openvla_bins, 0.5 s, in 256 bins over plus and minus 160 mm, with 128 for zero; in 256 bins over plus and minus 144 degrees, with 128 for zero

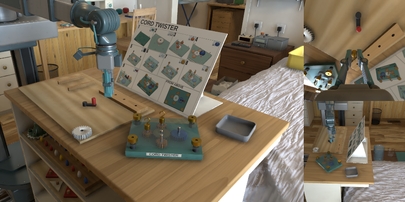R -144 -34 857, -2 90 44, 6 -44 90, 15. Base. Camera 430, 2 -90 -44

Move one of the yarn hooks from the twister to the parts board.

123 155 146 128 128 128 90 128 128 128
